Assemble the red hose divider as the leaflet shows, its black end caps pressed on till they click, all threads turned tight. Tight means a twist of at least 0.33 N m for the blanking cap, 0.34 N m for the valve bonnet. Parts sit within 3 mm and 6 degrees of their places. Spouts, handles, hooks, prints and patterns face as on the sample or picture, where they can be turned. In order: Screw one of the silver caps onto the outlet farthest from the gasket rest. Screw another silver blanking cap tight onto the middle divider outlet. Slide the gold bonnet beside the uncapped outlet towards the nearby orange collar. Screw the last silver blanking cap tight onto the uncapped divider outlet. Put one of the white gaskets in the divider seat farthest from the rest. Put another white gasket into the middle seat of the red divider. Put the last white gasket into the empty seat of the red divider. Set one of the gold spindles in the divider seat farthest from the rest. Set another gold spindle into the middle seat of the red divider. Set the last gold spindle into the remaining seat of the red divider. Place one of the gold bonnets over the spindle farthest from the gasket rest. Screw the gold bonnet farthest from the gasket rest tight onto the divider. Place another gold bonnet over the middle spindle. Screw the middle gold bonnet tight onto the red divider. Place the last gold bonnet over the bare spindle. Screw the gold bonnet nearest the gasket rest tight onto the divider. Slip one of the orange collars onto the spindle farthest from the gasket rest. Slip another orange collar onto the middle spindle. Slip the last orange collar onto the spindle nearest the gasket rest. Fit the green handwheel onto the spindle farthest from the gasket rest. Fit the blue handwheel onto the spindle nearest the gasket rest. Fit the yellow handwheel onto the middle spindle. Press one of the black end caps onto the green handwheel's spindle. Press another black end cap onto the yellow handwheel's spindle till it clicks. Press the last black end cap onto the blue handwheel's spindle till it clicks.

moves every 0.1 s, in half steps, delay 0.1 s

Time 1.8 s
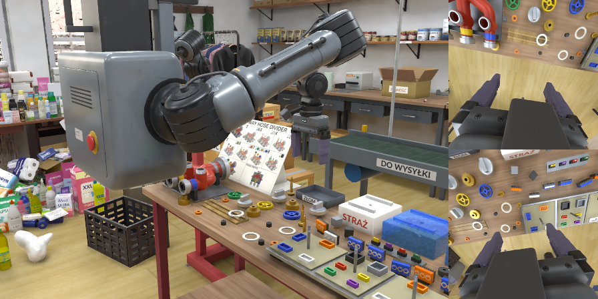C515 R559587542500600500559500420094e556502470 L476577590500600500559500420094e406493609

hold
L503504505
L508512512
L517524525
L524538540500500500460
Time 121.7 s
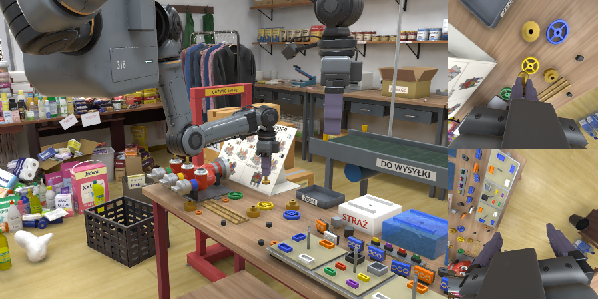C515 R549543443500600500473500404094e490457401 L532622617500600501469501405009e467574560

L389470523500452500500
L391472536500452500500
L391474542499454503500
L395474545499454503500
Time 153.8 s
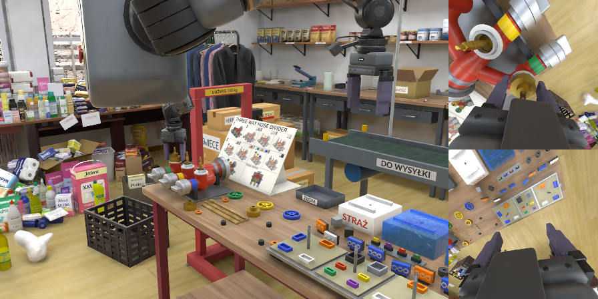C515 R581543492500600500534500406094e558458423 L444624678500600500401500513060e449531601

L499502498500454500460
L500498500500478500460
hold
L500500500500498500460
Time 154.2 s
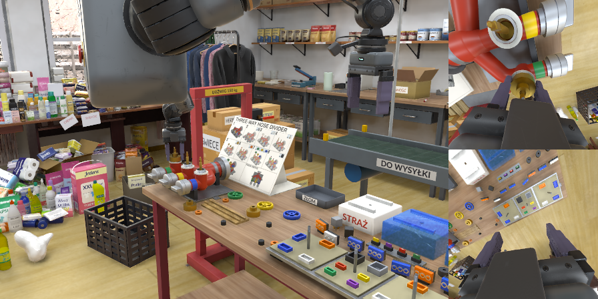C515 R581543492500600500534500406094e558458423 L443624678500600500402500482049e449530602

L500500500500500500490
L500500500500500500490
L500500500500500500490
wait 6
L500500500500534500500e503514492
L500500500500570500500
L500500500500590500500
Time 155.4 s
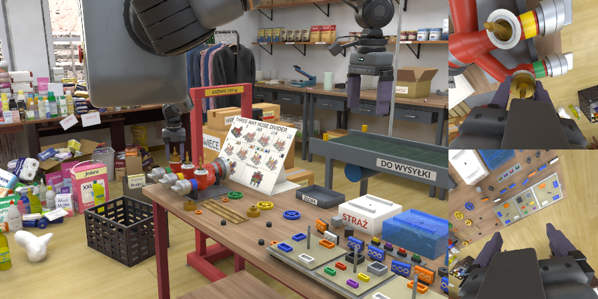C515 R581543492500600500534500406094e558457423 L443624678500600500400500492049e449532601

L500500500500600500500
L501500502500606500500e497538475
L501500502500608500500
L500500500500608500500
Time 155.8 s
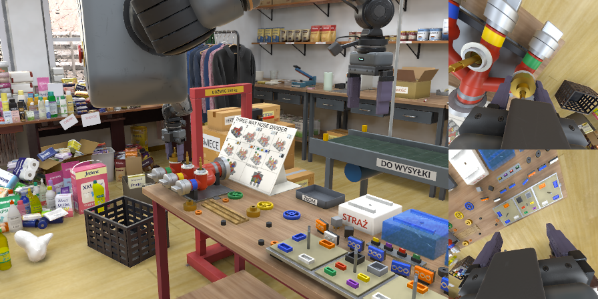C515 R581543492500600500534500406094e558457424 L443624678500600500422500562049e449539597

L500500500500608500500
L500500500500606500500
L502500499500602500500
L502500499500576500500
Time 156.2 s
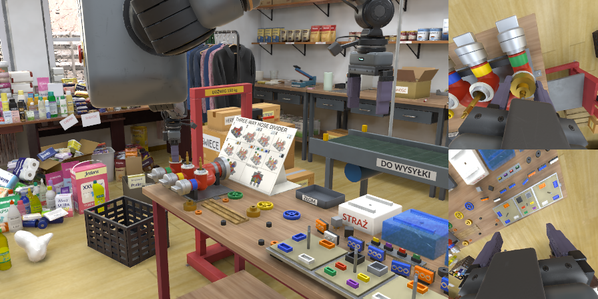C515 R581543492500600500534500406094e558457424 L443624678500600500493500600049e446545592

L502498499500548500500
L502498499500538500500
L502498499500536500500
L502498499500534500500
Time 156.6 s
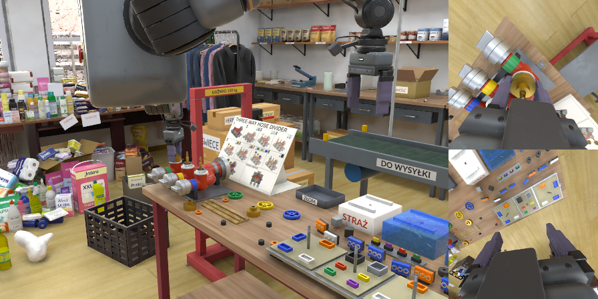C515 R581543492500600500534500406094e558458424 L443624678500600500539500592049e443547591

L502498499500540500500
L502498499500564500500
L502498499500592500500
L502498499500604500500
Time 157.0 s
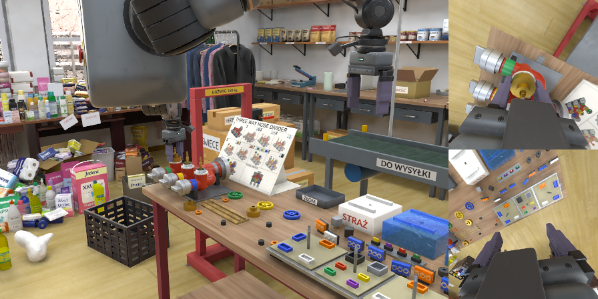C515 R581543492500600500534500406094e558457423 L443624678500600500570500572049e441548590

L502498499500602500500e476488510
L502498499500576500500
L502498499500550500500
L502498499500538500500
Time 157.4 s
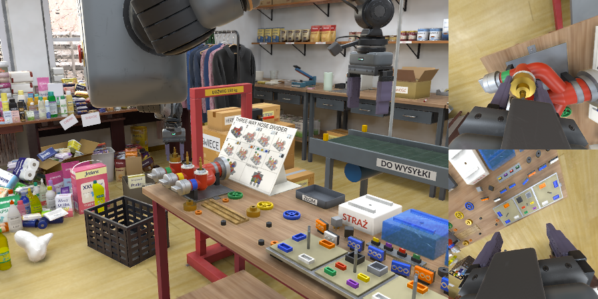C515 R581543492500600500534500406094e558457423 L443624678500600500600500508049e437546592

L502498499500534500500
L502498499500534500500
L502498499500534500500
L502498499500534500500
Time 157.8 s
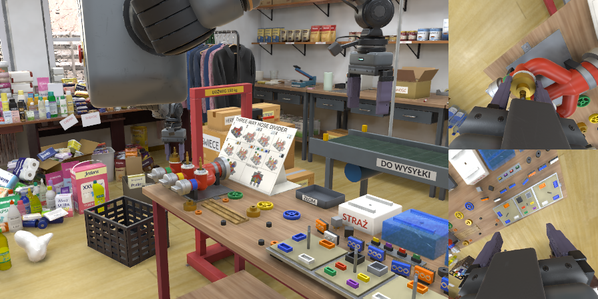C515 R581543492500600500534500406094e558457423 L443624678500600500598500479049e435544594

L502498499500534500500
L502498499500536500500
L502498499500536500500
L500498500500534500500
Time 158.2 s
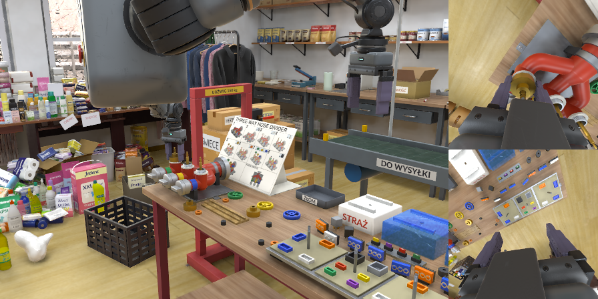C515 R581543492500600500534500406094e558457423 L443625678500600500588500453049e434541595

L502498499500538500500
L502498499500566500500
L502498499500590500500
L500498500500584500500
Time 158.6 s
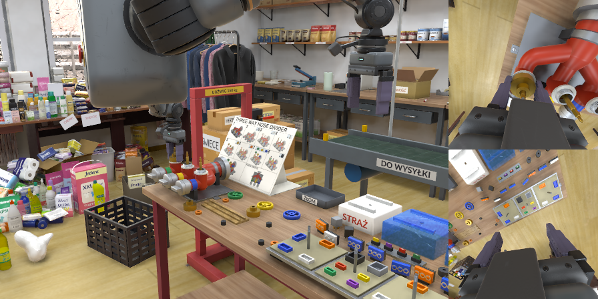C515 R581543492500600500534500406094e558457423 L443625678500600500565500424049e433538598

L500498500500568500500
L500498500500550500500
L500500500500492500500
hold
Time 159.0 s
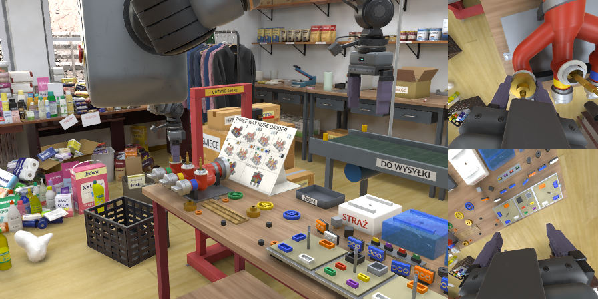C515 R582543492500600500534500406094e558457423 L443625678500600500521500402049e433533601

hold
hold
hold
L500500500500490500511
hold
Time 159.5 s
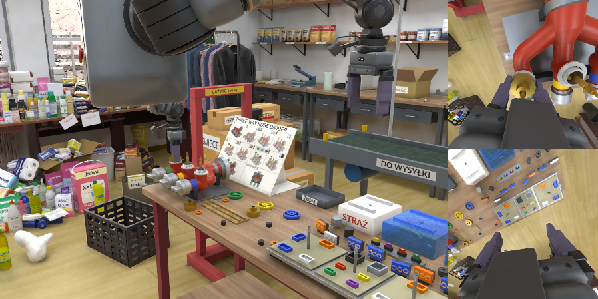C515 R581543492500600500534500406094e558457423 L444625678500600500526500403049e433534600

hold
hold
L500498500
L500488500
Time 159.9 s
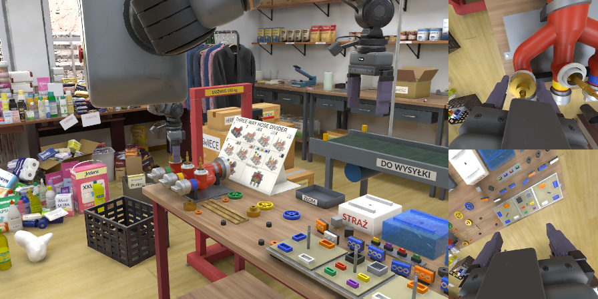C515 R581543492500600500534500406094e558457423 L444625678500600500529500404060e433534600

L500474500500500500500
L500448500500510500500
L503426496499524498500
L517412485499548498500
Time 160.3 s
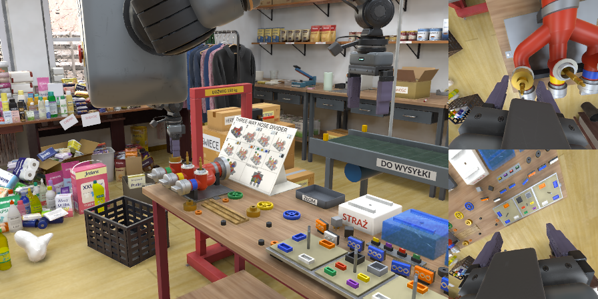C515 R581543492500600500534500406094e558457423 L444616678500600500524500403060e431534600

L532412469498566501503e511504499
L540442463498560501500e535530485
L541480462500546500500e566560463
L541500457499540498500e585566451
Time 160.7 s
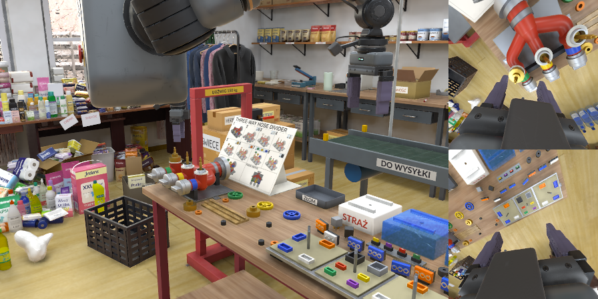C515 R581543492500600500534500406094e558457423 L451601672500600501482501402063e433537598

L542502455497540499500e588554452
L556504446498552501500e597548443
L572510429498566501500e598556418
L584514416498576501500e581560402
